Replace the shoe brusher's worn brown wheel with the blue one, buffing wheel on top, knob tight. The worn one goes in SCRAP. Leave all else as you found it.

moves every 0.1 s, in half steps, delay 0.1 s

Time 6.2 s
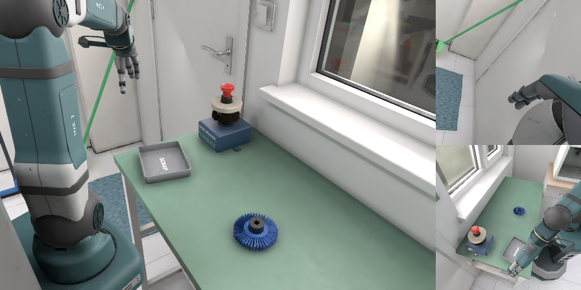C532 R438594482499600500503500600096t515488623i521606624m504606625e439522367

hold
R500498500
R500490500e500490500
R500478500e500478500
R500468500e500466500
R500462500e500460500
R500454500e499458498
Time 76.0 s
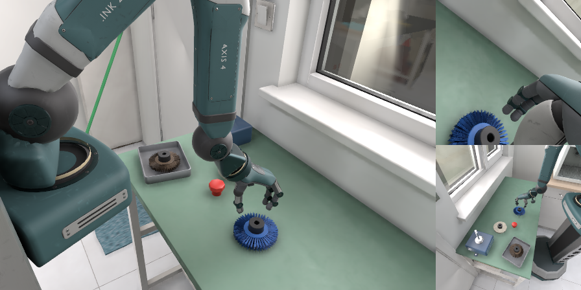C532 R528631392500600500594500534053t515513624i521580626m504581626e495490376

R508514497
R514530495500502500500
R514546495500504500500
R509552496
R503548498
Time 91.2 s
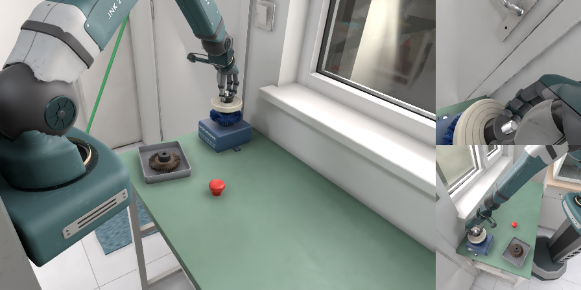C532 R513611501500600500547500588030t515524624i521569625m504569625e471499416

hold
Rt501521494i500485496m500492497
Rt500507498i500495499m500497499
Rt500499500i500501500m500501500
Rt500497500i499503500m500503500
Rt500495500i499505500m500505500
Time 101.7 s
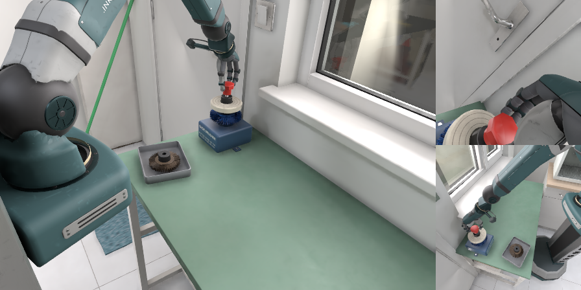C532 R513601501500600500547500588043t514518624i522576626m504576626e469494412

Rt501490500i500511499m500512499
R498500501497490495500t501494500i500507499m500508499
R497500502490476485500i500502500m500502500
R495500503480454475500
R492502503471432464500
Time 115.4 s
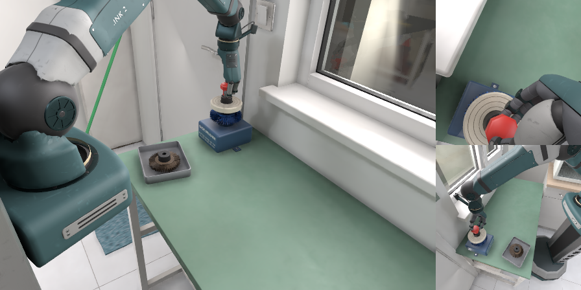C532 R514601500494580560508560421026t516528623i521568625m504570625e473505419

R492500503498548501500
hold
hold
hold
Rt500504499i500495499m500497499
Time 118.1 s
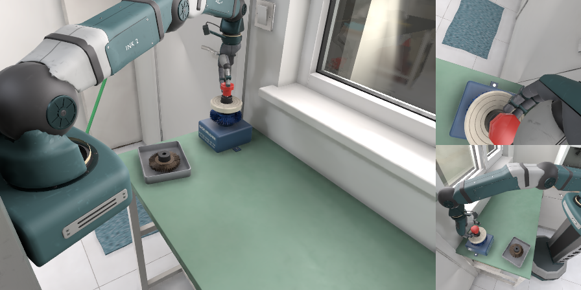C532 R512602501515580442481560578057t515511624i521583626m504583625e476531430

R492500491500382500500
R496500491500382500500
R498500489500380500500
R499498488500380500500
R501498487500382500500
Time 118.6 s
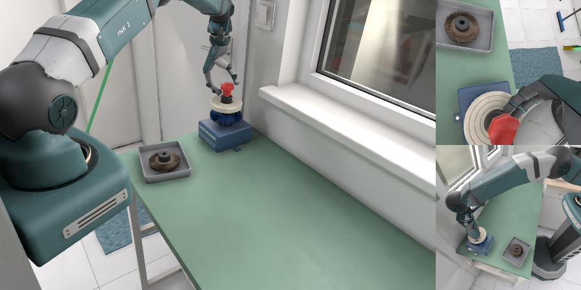C532 R512602500559580488422560517057t515511624i521583626m504583625e471518428

R504500488498382501500
R506500491498384501500
R508500494500396500500
R507500495500416500500
R503498498500452500500
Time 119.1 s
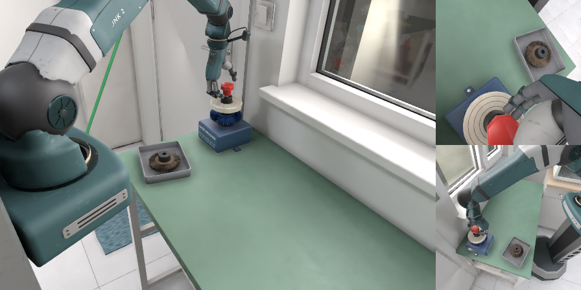C532 R513602500541580544446560442057t515511624i521583626m504583625e470508423

R502498499500484500500
R500500500
hold
Rt500506500i500495500m500494500
R500498500t500512500i500489500m500488500
Rt500512500i500488500m500488500
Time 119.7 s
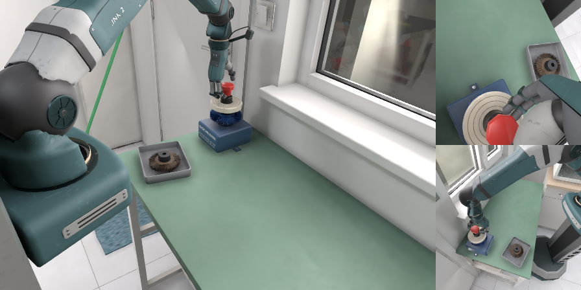C532 R513602500534580549454560435051t515514624i521580626m504580625e470506422

R500496500500502500500t500506500i500496500m500493500
Rt500505499i500496499m500499499
R500498500500502500500
R500498500500508500500t500505499i500495499m500498499
R498498501500534500500m500498500
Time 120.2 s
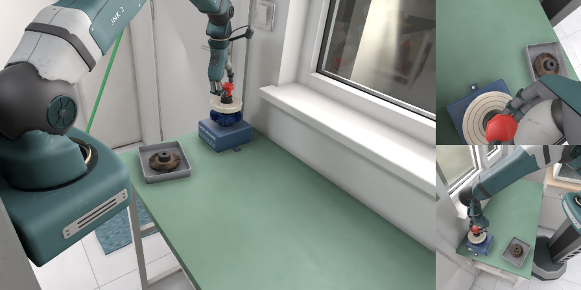C532 R513601500535580549453560435032t515524624i521570625m504571624e470506422

R495498503500564500500t500504499i500495499
R493498507500592500500t501505499i500495499m500497500
R494500512500610500500t501505499i500494499m500496499
R496500512500618500500t501505499i500493498m500495499
R501500512500618500500t501506499i500492498
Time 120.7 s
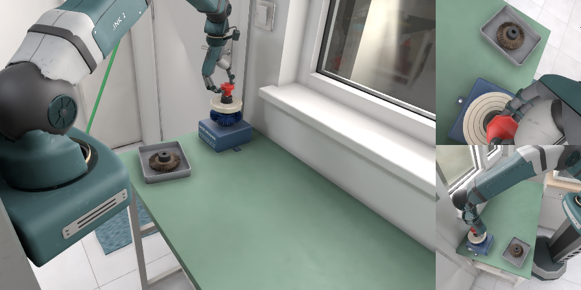C532 R512601500559580511421560485027t515528623i521569625m504571625e470511425

R504500512500620500500t501507499m501494499
R507500510500620500500t501508498i499492498
R510500508500620500500t501509498i499491498m501493498
R511500505500620500500t502509498i499490498
R513500501500620500500t502510498m500492498
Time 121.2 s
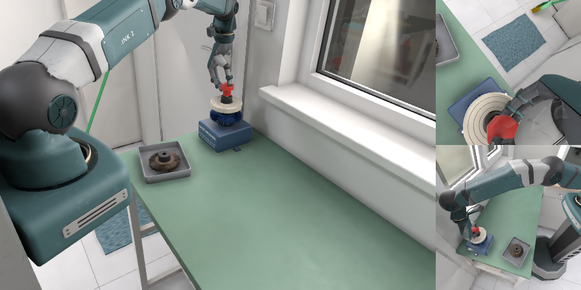C532 R512601501530580448460560569026t515529623i521569625m504571625e474528430

R513500498500618500500t503510498i499488497
R514500495500620500500t502512497
R514502493500620500500m501492498
R514502488500620500500t502510497i500489497m501492498
R510502486500618500500t501509497m501493498
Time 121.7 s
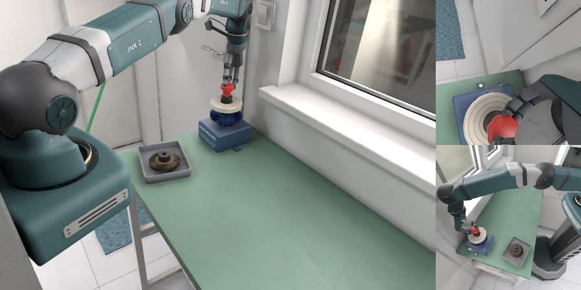C532 R513601502472580447537560571026t515530623i521569625m504572625e478532430

R509502484500620500500t501508498i499490497
R505502482500620500500
R502502482500620500500t500509498i499489497m500492498
R498502482500618500500t500511497i499487497
R495502482500620500500
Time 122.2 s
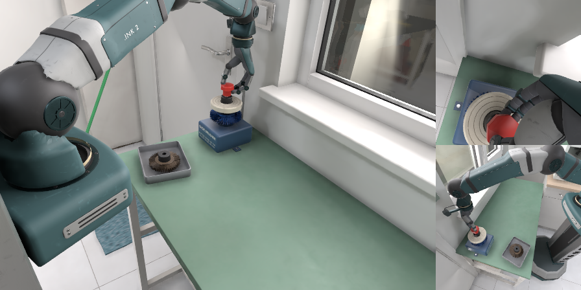C532 R514601501440580502580560497026t516530623i522570625m504572625e479519424

R491502484500618500500
R490502485500620500500
R486502487500620500500
R484502491498618501500t499510497i499489497
R484500494498616501500
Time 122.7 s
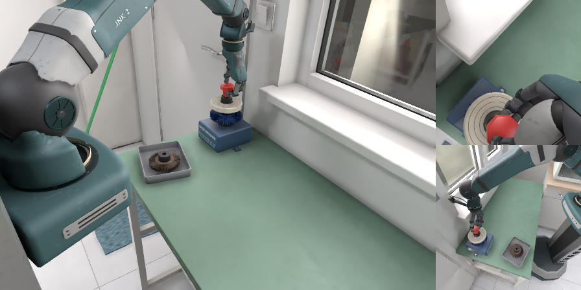C532 R514601500476580556533561427026t516529623i522569625m504571625e475507420

R484500499498602501500t499509498i499491498m500494499
R488500501498582501500
R491500501498546501500t500508498
R494500502500516500500t500507498
R497500502i499492498m500495499
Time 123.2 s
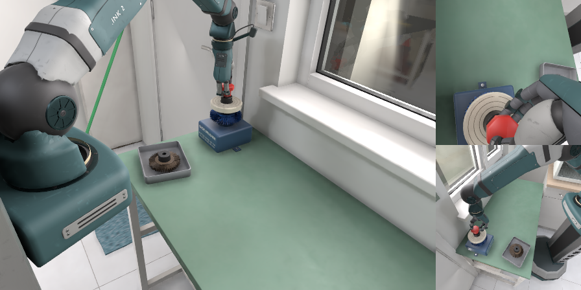C532 R513601499518580558477560424026t516529623i521569626m504571625e471505420

Rt499506499
R497500502498498501500t499504499i500494499m500497499
Rt500501500i500498500m500499500
Rt500499500i500501500m500501500
R498502501500496500500t500496500i500503500m500503500
R498504501500490500500t500494500i500504500m500505500
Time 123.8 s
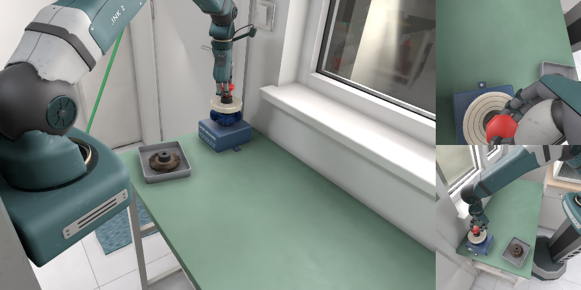C532 R513601500518580558476560424027t516529623i522571626m504571626e471505420

R503506501498466501500t499483501i499513499m500512500
R507506500498436501500t499481501i499511500m500509500
R510504500500408500500t499488501i500506500
R509500503500390500500t500497500i500501500
R509498506500382500500
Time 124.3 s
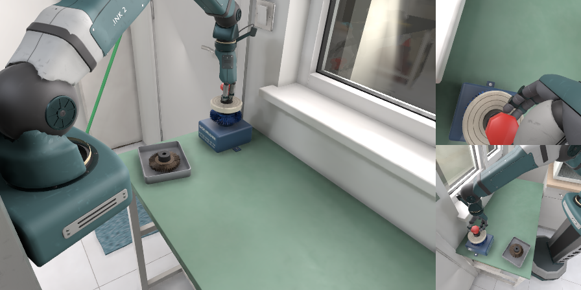C532 R513603500491580559512560421058t515510624i521583626m504583626e473506420

R508500509500380500500
R507502510500380500500
R502500511502380499500
R500500510502382499500
R498498511500382500500
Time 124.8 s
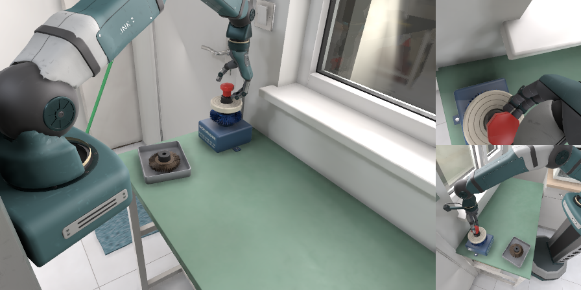C532 R513603501443580518576560476057t515511624i521583626m504583626e478514422

R497500509500380500500
R494500509500380500500
R491500508500382500500
R489500505500382500500
R489500502500382500500
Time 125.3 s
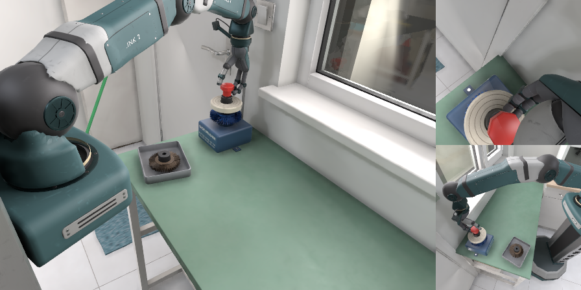C532 R513602501458580456555560558057t515511624i521583626m504583626e479528428

R490500500500380500500
R489500498500380500500
R489500495500380500500
R490498492500382500500
R492498491500382500500
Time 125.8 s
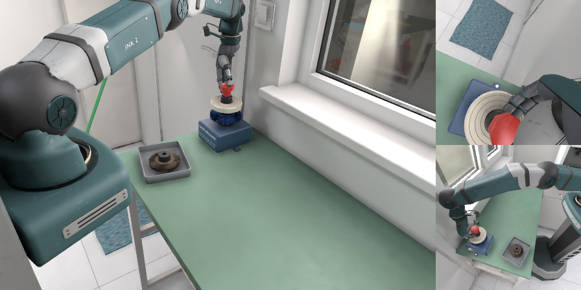C532 R512603500521580444472560575057t515511624i521583626m504583626e475529430

R496500491500380500500
R498500489500380500500
R499500488500382500500
R501500487500382500500
R505500489498382501500
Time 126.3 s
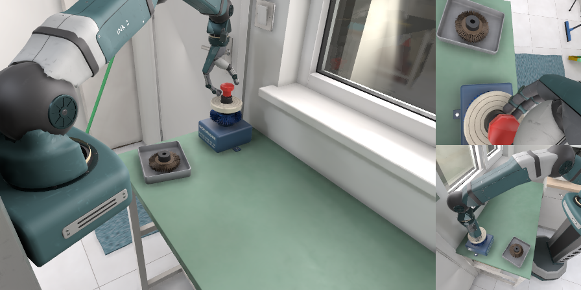C532 R512603500560580494421560508057t515511624i521583626m504583626e470515427

R506498491498384501500
R505498494500396500500
R507500495500418500500
R503500498500452500500
hold
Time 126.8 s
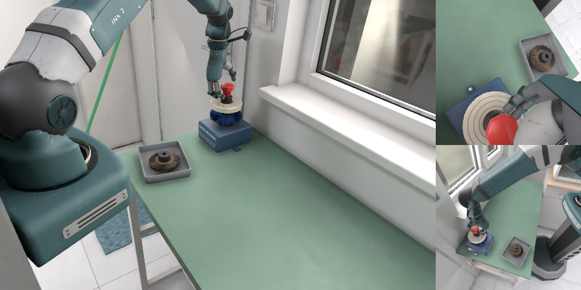C532 R513602500538580547450560438057t515511624i521583626m504583626e470507422

hold
hold
Rt500513500i500488500m500488500
R502498499m500487500
R500496500500502500500t500512500i500488500m500488500
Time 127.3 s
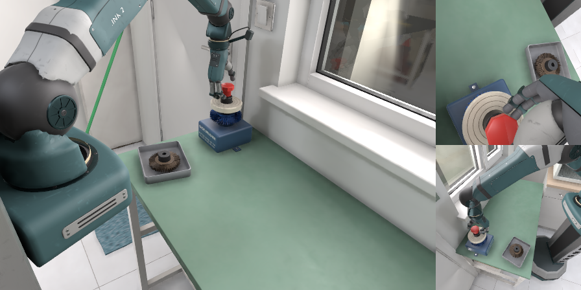C532 R513602500534580549454560434051t515514624i521580626m504580626e470507422

R500496500t500503500
R500498500500502500500t500503499i500496499m500498499
R501498502500508500500t500503499
R499498503500534500500t500506499i500494499m501495499
R496498505500564500500t501506499m501494499
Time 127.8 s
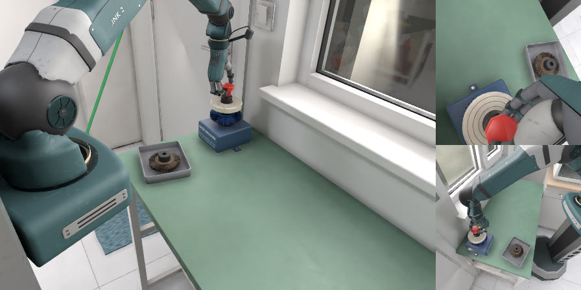C532 R513602500536580548452560436031t515524624i521570625m504571626e470507422

R494498509500592500500t501506499i499493499m500493498
R495500511500610500500t501505499i499493498m500492497
R496498512502618499500t501506499i499492498
R501498512502620499500t501507499
R504498512500620500500t501508499i500491498m501492498
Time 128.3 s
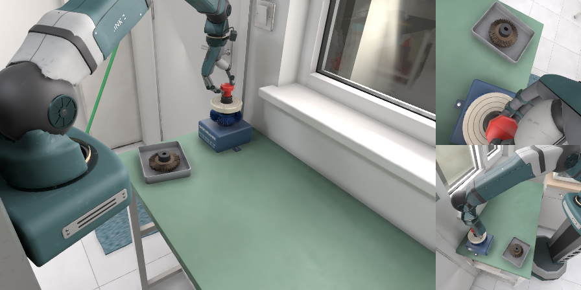C532 R512602500560580504420560494028t515527624i521568626m504570626e470513426

R507498510500622500500t502508498m501491497
R510500508500620500500m501492498
R512500504500620500500t502505499i499492498m500493498
R514500503500622500500t502503499i499493498
R514500500500620500500m501493498
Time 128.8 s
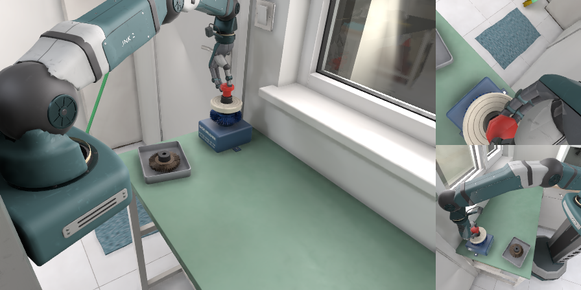C532 R512602501530580448460560569027t515528623i522568626m504571626e474528430

R514500495500620500500t502502500i499494498
R513500491500620500500t501504500i499491498m501491498
R512500489500622500500t502507499i499489497m500489497
R510500486500622500500
R506500484500620500500t501506499i499490498m500491498
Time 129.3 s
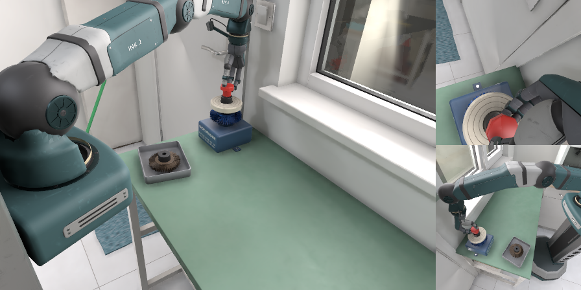C532 R513602502466580450545560566027t516528624i521569626m504571626e479530429

R505500482500620500500t500505499
R500500483500620500500t499504499i500491498
R498500482498620501500t499503499m501493498
R493500483498620501500t498502499i500492498
R490500485500620500500t498501500i499493498
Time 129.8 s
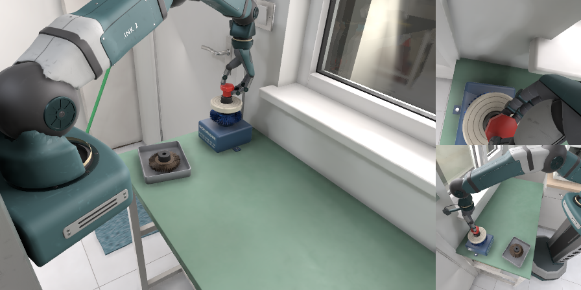C532 R514602501440580508579560489027t517528624i522569626m504571626e479516423

R486500487500618500500t499502500i499492498m500492498
R484500491498620501500t499505499i499491498
R484498494498620501500
R483500497500616500500i499492498
R486500500500602500500t499504499i499493498
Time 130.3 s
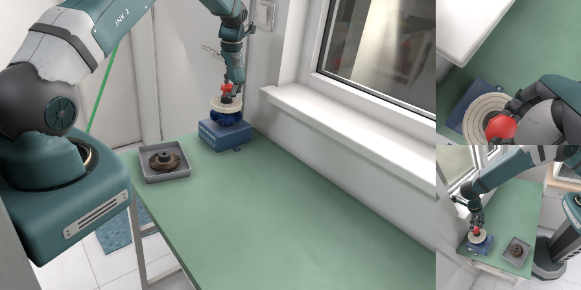C532 R514602500482580557524560424027t516527624i522568626m504570626e474506420

R488498504500584500500t499503499m501493498
R492498503498548501500
R497498502500518500500
R498498504t498504499i499492498
R498498504500500500500t499506499m500492497
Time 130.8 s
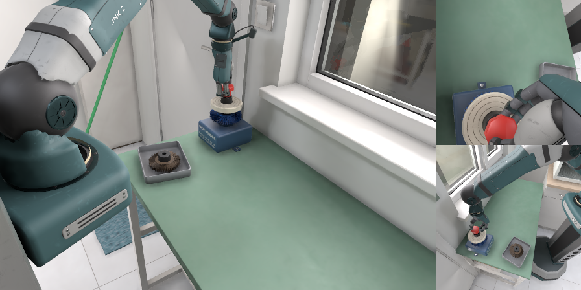C532 R513602499518580558477560424027t516527623i521568625m504570626e471505420

Rt499505499i499493498m500494498
Rt500501500i500498500m500498500
R499498503500498500500t500499500i500501500m500501500
R499500503t500496500i500503500m500503500
R499502503500494500500t500494500i500504499m500505499
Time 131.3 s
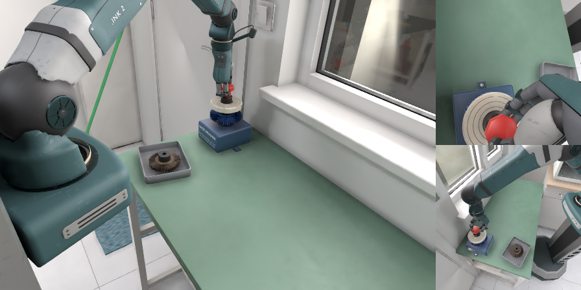C532 R513602499517580558477560424028t516527623i521570626m504570626e471505420

R501504502500474500500t499483500i500514499m501514499
R504506499500450500500t499487501i500515500m500511500
R509504499500420500500i500509500m500506500
R511500502500394500500i500501500
R511500505500382500500
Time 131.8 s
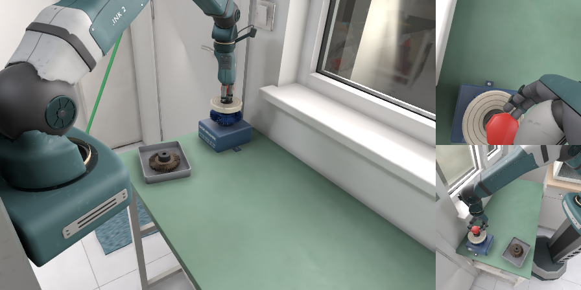C532 R513603500495580560506560421058t515511624i521585625m504583625e473506420

R508500509500380500500i500498500
R507500510500382500500
R504500512500382500500
R501500512500380500500
R500500510500380500500
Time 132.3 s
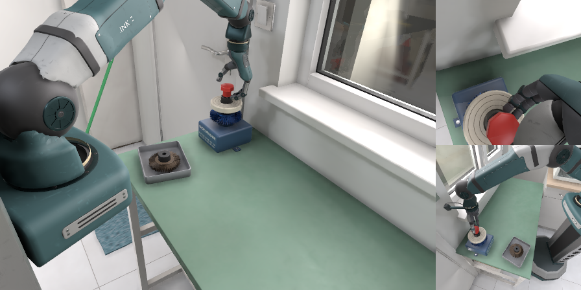C532 R513603501442580516577560478057t515511624i521583625m504583625e478516423

R497500509502382499500
R494500509502380499500
R491500508500380500500
R490500507500382500500
R491500504500382500500
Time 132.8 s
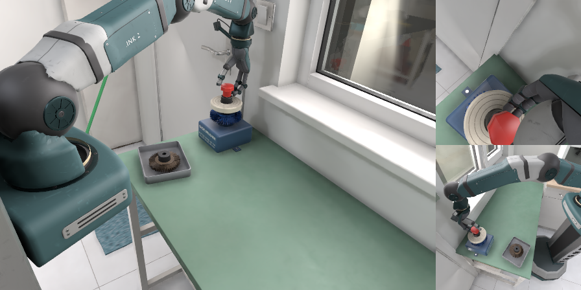C532 R513603501455580460559560554057t515511624i521583625m504583625e479527427

R488498501500382500500
R489500498500382500500
R489500495500380500500
R490500492500380500500
R492498491500382500500
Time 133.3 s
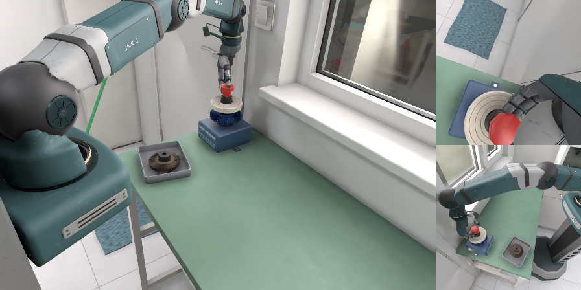C532 R512603500517580442478560577057t515511624i521583625m504583625e475530430

R494498492500382500500
R496500491500386500500
R497500492498406501500
R500498493498430501500
R501500497500462500500
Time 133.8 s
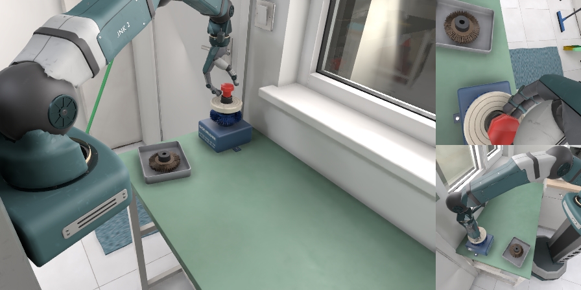C532 R512603500558580485423560520057t515511624i521583625m504583625e471518428

hold
hold
hold
R502498499t500506500i500494500m500494500
R502496499500502500500t500512500i500488500m500488500
